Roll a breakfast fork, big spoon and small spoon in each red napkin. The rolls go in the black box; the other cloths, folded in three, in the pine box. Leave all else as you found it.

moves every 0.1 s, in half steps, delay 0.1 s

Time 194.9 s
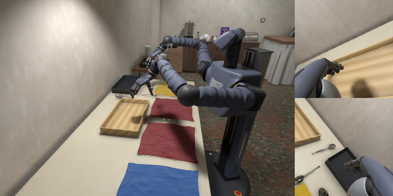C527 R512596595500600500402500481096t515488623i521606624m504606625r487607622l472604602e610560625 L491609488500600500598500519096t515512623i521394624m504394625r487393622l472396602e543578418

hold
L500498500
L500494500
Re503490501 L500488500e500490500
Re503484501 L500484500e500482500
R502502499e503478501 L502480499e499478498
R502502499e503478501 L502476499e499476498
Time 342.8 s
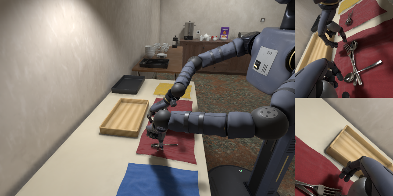C527 R512636456500600500401500515030t515524624i523569625m507570625r490541566l479539559e573572523 L513635410500600500521500402014t517474606i517433608m506456574r490460566l479461559e585569354

R488498547500494500500 L506504522500504500500t500500499i500502499
R493498535e503490528 L505504516t501498499i501504498m500500498r500500498l500500498
R495498522500498500500 L502502508500502500500t500501500i500501500m500500501r500500499l500501500
R498500508 Lt500499500i500502500m500500499r500500499l500500499
L500500500t500499501i500500501m500500501r500500501l500500501
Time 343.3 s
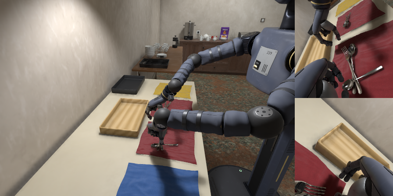C527 R509636466500600500401500511030t515524624i523569625m507570625r490541566l479539559e575570532 L514636415500600500518500402009t517471606i518437607m506457573r490460565l479461559e584570357

Lt500499500i500502500
Lt500499500i500499500
L501500502
L502502503i500499500
L505506504500502500500
L509510507500506500500
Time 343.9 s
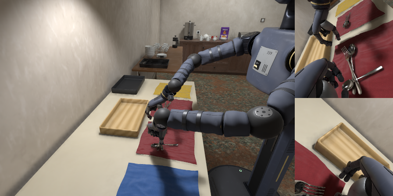C527 R509636467500600500401500511030t515524624i523569625m507570625r490541566l479539559e575570532 L514636415500600500517500402008t517470606i518436608m506457574r490460566l479461560e584571357

L512514509500506500500
L513518511500506500500
L514520512500508500500
L514518512500508500500
L513518511500506500500
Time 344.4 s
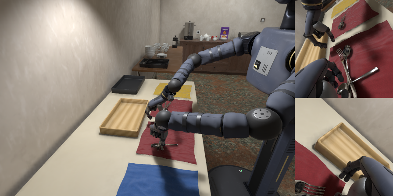C527 R509636467500600500401500511030t515524624i523569625m507570625r490541566l479539559e575570532 L517640418500600500512500401008t517470606i518436608m506457574r490460566l479461560e584573358

L511518507500506500500
L509518507
L505518504500502500500
L501518502e499502505
L500516500
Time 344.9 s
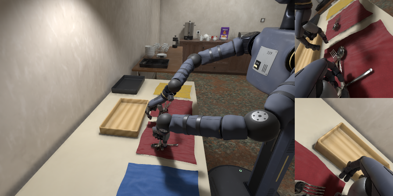C527 R509636467500600500401500511030t515524624i523569625m507570625r490541566l479539559e575570532 L520645420500600500507500400008t517470606i518436608m506457574r490460566l479461560e584575360

L500516500
L500516500
L500514500
L500512500
L500508500
